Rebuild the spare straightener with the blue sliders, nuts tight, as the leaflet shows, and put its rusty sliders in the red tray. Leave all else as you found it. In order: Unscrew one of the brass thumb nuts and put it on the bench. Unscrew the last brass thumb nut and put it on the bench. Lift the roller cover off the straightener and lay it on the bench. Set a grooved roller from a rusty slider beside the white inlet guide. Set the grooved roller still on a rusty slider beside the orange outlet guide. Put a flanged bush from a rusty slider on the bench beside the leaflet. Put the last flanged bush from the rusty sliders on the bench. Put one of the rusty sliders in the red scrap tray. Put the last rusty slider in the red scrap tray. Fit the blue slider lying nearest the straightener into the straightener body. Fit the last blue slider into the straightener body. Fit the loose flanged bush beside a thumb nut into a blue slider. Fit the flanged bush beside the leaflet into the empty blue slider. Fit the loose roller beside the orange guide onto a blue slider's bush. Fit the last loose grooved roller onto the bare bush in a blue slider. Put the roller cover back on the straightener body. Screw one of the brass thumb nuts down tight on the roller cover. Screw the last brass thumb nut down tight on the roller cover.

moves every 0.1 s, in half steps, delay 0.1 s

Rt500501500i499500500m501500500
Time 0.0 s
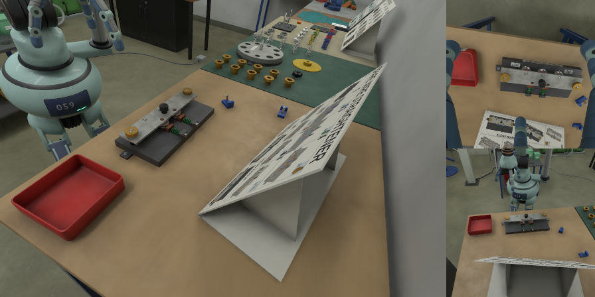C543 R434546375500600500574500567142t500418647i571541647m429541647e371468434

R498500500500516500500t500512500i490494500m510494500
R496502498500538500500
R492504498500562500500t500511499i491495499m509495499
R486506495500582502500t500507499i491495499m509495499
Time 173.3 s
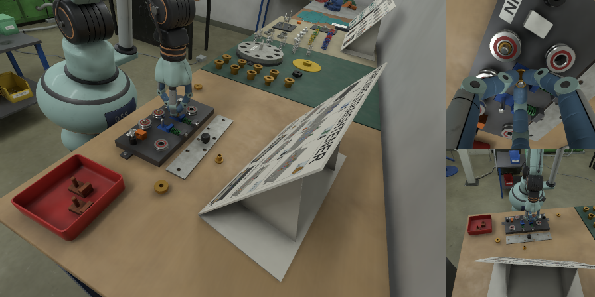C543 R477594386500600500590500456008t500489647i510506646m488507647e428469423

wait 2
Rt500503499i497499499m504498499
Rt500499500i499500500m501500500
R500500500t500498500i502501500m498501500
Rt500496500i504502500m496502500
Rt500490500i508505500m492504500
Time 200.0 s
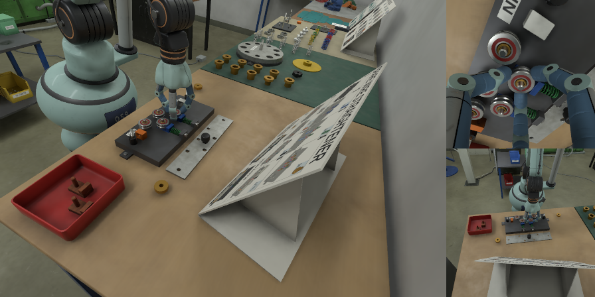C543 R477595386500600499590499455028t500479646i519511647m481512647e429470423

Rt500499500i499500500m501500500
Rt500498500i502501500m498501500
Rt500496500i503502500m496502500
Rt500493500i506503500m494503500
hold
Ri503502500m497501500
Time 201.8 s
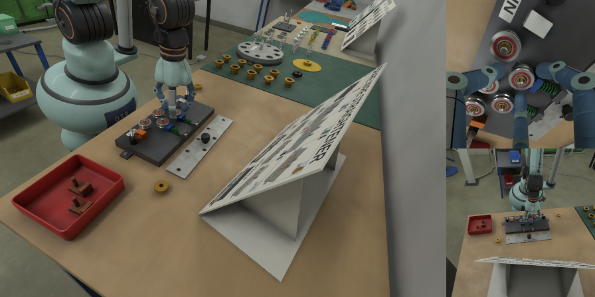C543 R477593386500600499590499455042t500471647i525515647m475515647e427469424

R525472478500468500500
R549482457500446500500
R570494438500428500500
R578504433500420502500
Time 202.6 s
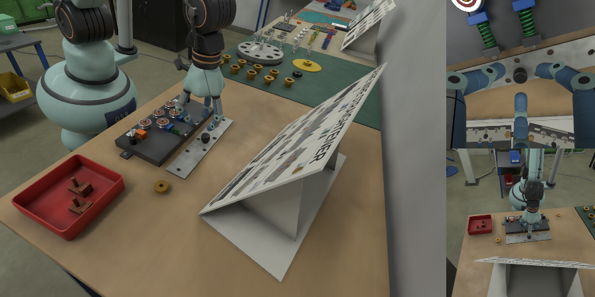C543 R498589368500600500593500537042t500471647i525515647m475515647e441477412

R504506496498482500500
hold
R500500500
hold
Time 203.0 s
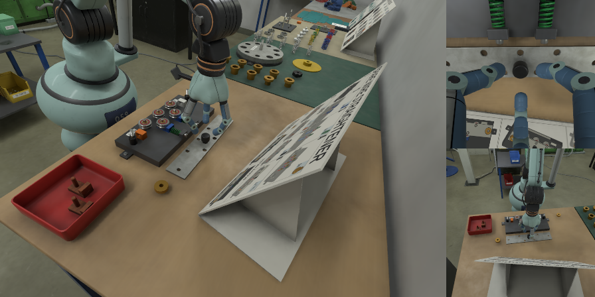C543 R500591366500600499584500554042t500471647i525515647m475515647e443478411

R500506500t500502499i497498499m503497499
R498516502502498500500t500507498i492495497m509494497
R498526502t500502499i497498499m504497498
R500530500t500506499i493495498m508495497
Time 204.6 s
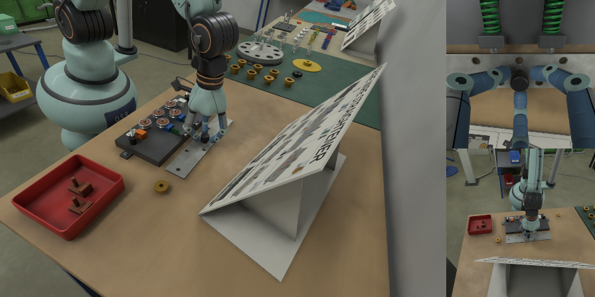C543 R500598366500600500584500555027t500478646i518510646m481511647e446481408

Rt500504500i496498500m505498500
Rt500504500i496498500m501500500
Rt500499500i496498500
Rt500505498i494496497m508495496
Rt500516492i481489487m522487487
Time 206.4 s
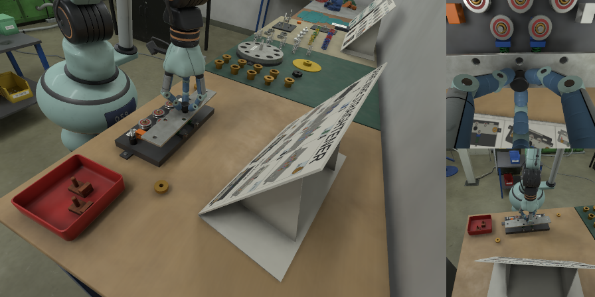C543 R484580375501600500583500555016t500484646i512507645m485509646e429470421

R438502532
R454504523
R471504514
R488502507
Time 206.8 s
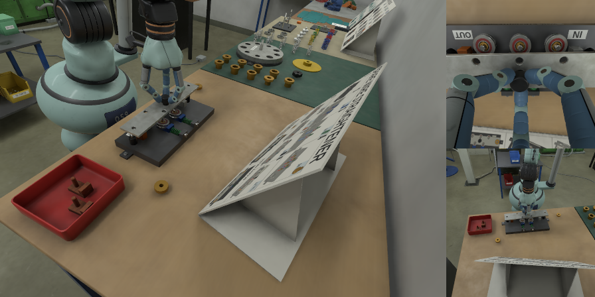C543 R471581381501600500584500555016t500484646i512507645m485509646e420467429

R496500504
hold
R500500500
hold
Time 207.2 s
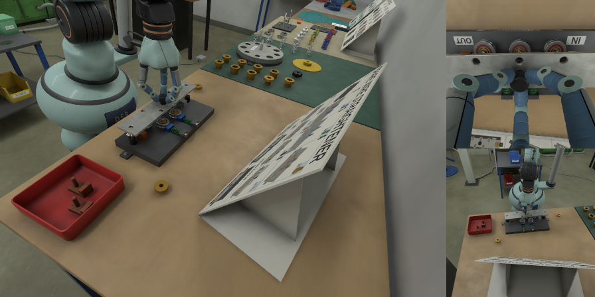C543 R470581381500600500584500555016t500484646i512507645m485509646e419466430

hold
R502500500500502500500
R502502498500504500500
R502504498
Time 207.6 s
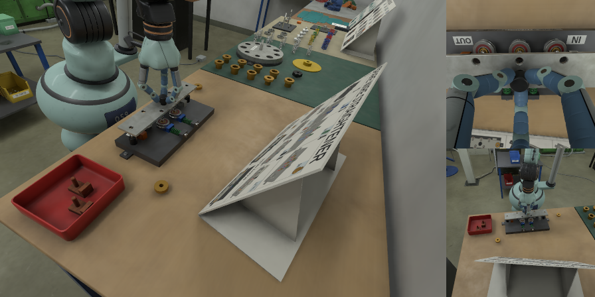C543 R471581381500600500584500554016t500484646i512507645m485509646e419466429

R500506500
R500508500
R500508500m535477470
R500512500
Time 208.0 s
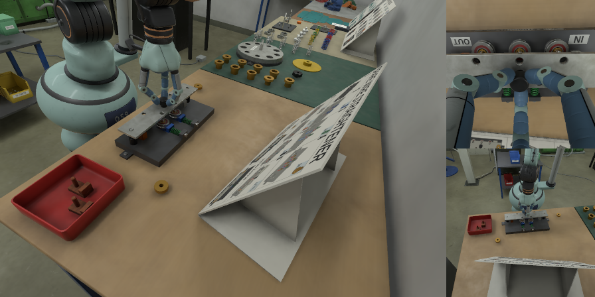C543 R471583381500600500584500554016t500484646i512507645m485509646e420467428

R500518500
R500522500
R500520500
R500510500
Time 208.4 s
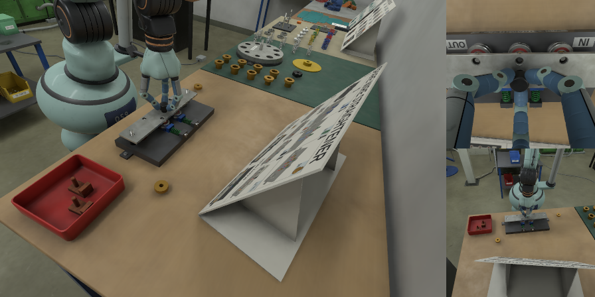C543 R471588381500600500584500554016t500484646i512507645m485509646e422467427

R500502500
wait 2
R500502500t500515492i481490488m519486488
Rt500501500i499500500m501500500
Rt500498500i502501500m498501500
Rt500496500i503502500m497502500
Rt500490500i510506500m492504500
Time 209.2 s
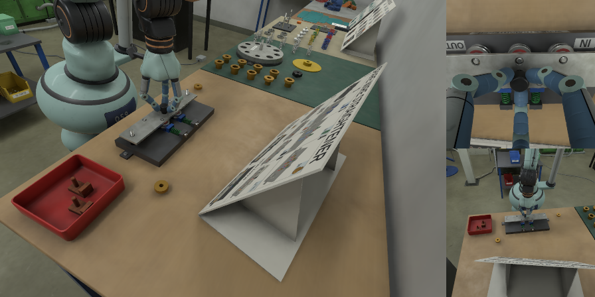C543 R471588381500600500584500554020t500482646i514508646m484510647e423468426

Rt500488500i512507500m490505500
Rt500492500i509505500m493503500
Rt500497500m497501500
hold
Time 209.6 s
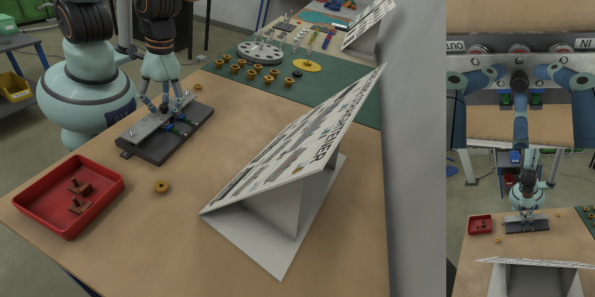C543 R471589381500600500584500554041t500471646i524514646m475515647e423468426

Ri500500501
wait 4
R500498500
hold
R500496500
R500492500
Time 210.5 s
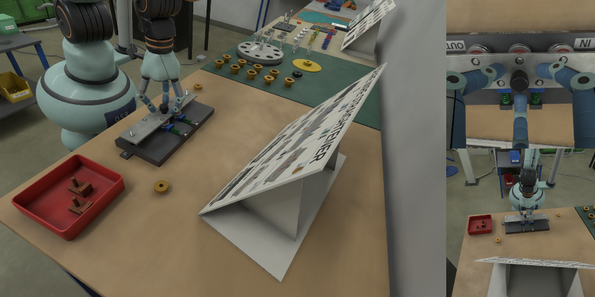C543 R471588381500600500584500554042t500470646i525515647m475514647e423468426

R500484500
R500474500
R503470508500492500500
R508474525500474500500
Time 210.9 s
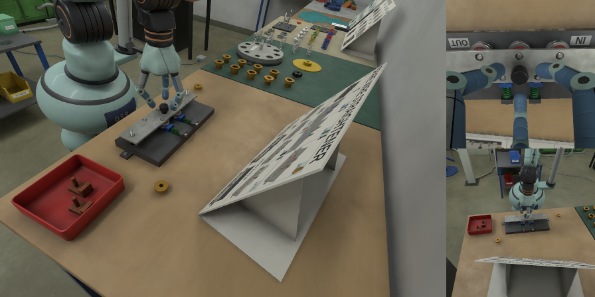C543 R471584381500600500584500554042t500470646i525515647m475514647e421467428

R515482547500454500500
R522492570500438500500
R529498584500430500500
R530502590502428500500
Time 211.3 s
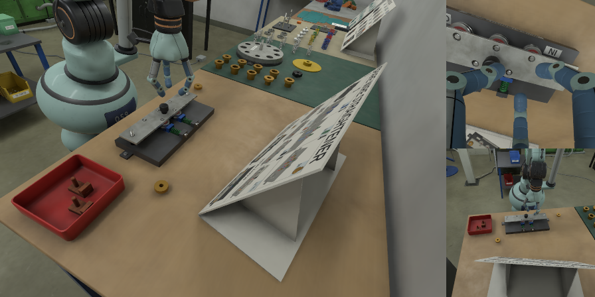C543 R475581394500600499558501582042t500470646i525515647m475514647e416466432

R530502592502428500500
R530502594502428498500
R532504596502428498500
R532504596502426500500
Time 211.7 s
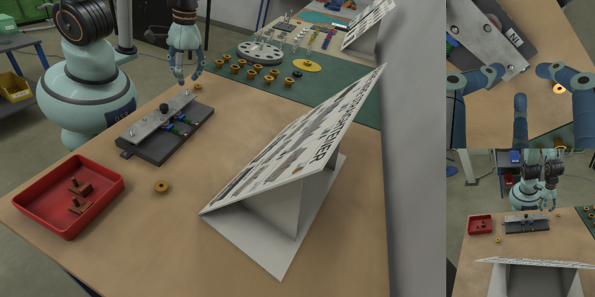C543 R482581414500600499506501600042t500470646i525515647m475514647e414465432

R532510592502428500500
R531520588502428500500
R524534570502428500500
R515548545504428500500
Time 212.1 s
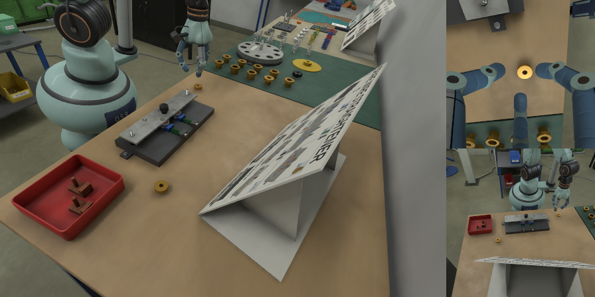C543 R488584434500600499453501588042t500470646i525515647m475514647e419466431

R508548525504434500500
R503536508502446498500
R500520502500464498500
R500508500500484500500
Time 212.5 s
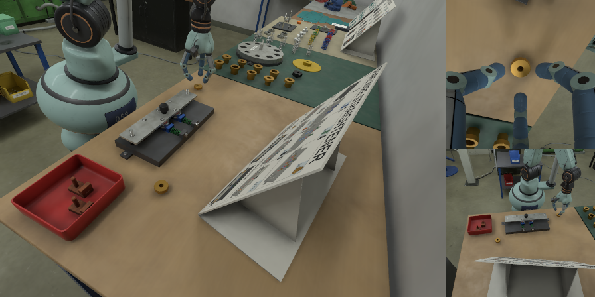C543 R490593439500600500419500558042t500470646i525515647m475514647e428468431

hold
hold
hold
R498514500500502500500
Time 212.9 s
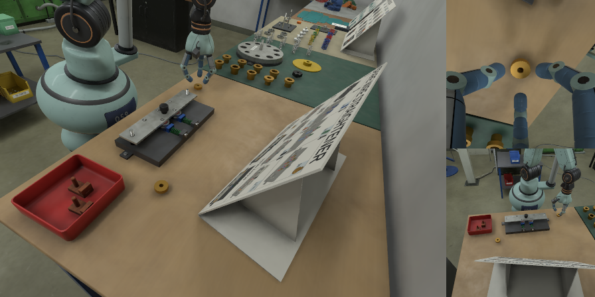C543 R490593439500600500417500555042t500470646i525515647m475514647e429469431

R500526498
R500528498502502500500
R500526500
R500520500
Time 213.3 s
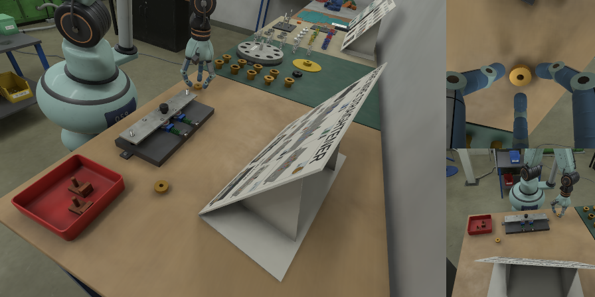C543 R490599438500600501417500556042t500470646i525515647m475514647e432470431

R500512500
hold
R500502500
hold
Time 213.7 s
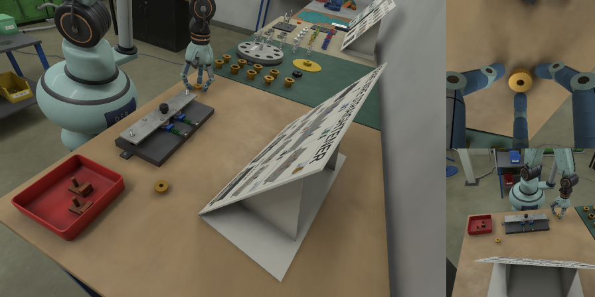C543 R490601439500600501417500556042t500470646i525515647m475514647e435470432

hold
Rt500504500i495497500m504498500
hold
Rt500504500i495497500m504498500
Rt500504501i495497500m504498500
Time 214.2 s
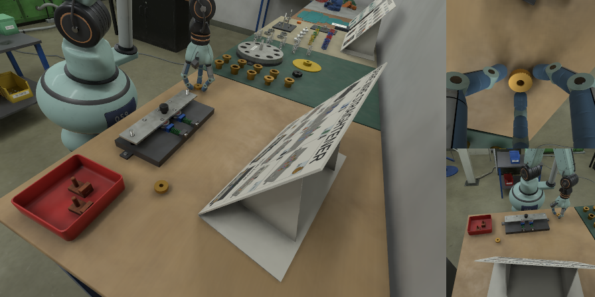C543 R490601439500600501417500556035t500474646i521512647m478513647e435470432

Rt500504501i495497500m504498500
Rt500505500i495497500m504498500
Rt500506500i499499500m501500500
Rt500502499i497499499m502499499
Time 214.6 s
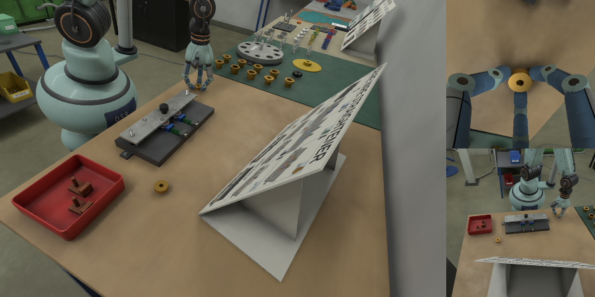C543 R490601439500600501417500556027t500478647i518510648m480511647e435470432

Rt500506497i491495495m509495496
Rt500511494i484491491m516491492
R500498500t500515493i480488488m519489489
R500488500498500500500t500514494i481489490m519489490
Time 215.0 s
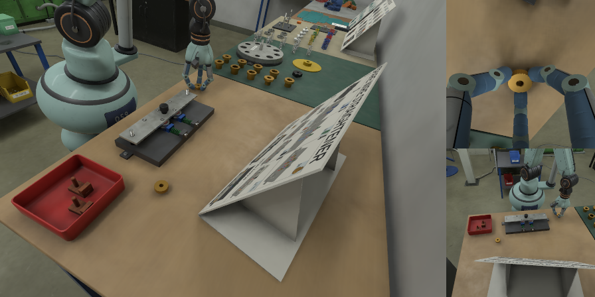C543 R490601439500600501417500556024t500480646i516509646m481511646e435471432

R498474500i482490490
R498458498i483491491
R497442490500498500500
R494436470500496500500
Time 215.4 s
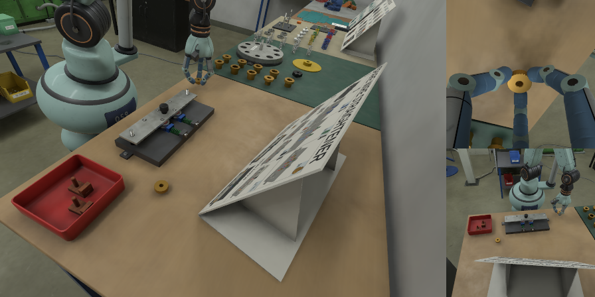C543 R490594438500600500417500556024t500480646i516509646m481511646e430469431

R489438445500496500500
R483460421500496502500
R480484405500496502500
R482498409
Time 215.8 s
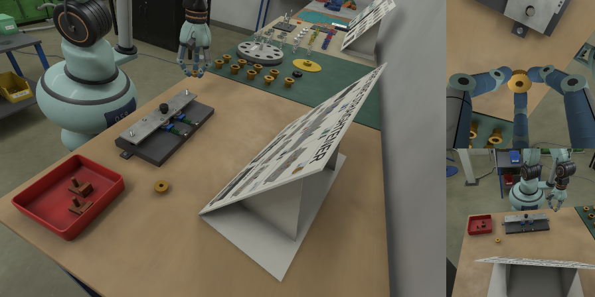C543 R487583424500600500415500553024t500480646i516509646m481511646e418466431

R485502423498496500500
R487506447i482492491
R492508469498498500500
R497506486
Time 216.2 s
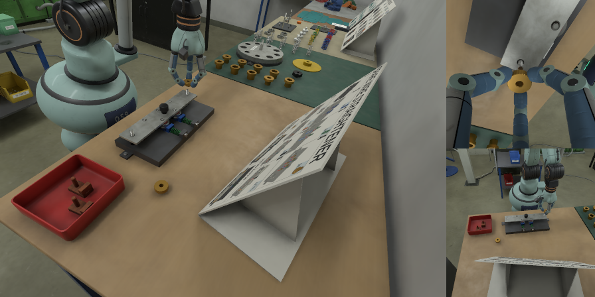C543 R484584410501600500414500552024t500480646i516509646m481511646e418466431

hold
hold
hold
R502502498
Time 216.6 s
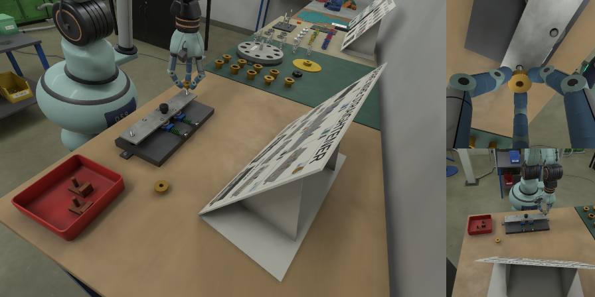C543 R483584408501600500414501551024t500480646i515509646m481511646e419466430

R502504498500498502500
R502506498
R500506500
R500508500
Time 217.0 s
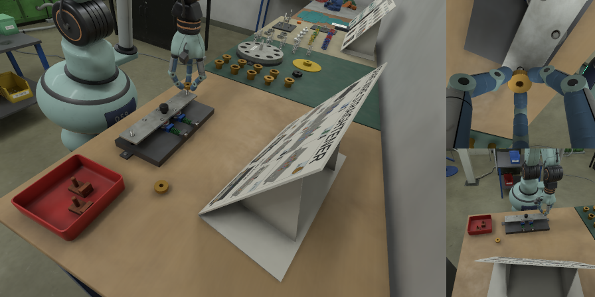C543 R484585408500600500414500551024t500480646i515509646m481511646e420467430

R500510500
R500514500
R500516500
R500510500
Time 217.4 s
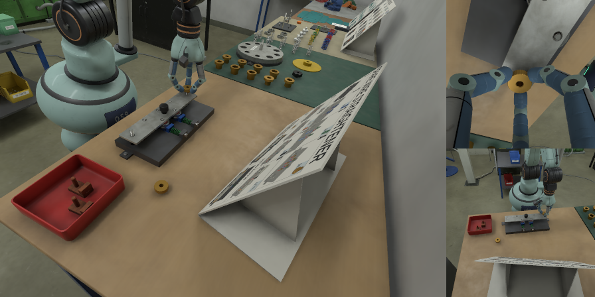C543 R484588408500600500414500551024t500480646i515509646m481511646e421467429

hold
hold
R500502500500548500500
R500502500500594500500
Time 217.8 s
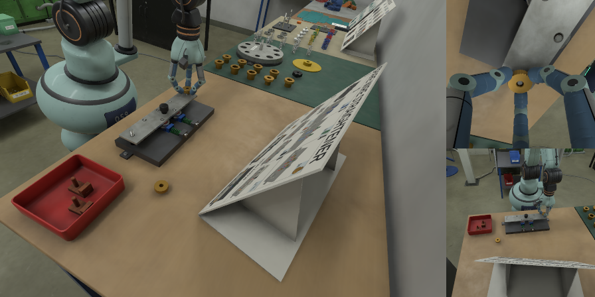C543 R483588408500600500417500555024t500480646i516509646m481512646e422467429

R502502500498608500500
R502502500498610500500i481492490m518487490
R502502500498610500500
R502502500500612500500
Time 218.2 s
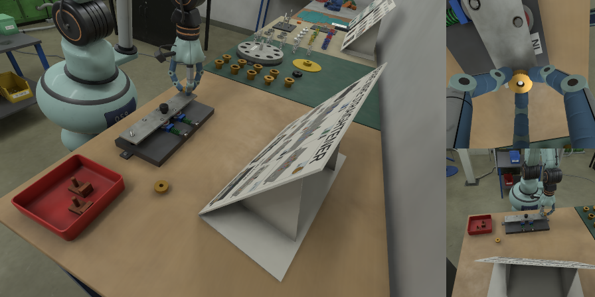C543 R483589408500600500483500599024t500481646i516509647m482512646e422467429

R502502498500610500500
R502502498498610500500
R502502498498612500500
R502502496498612500500
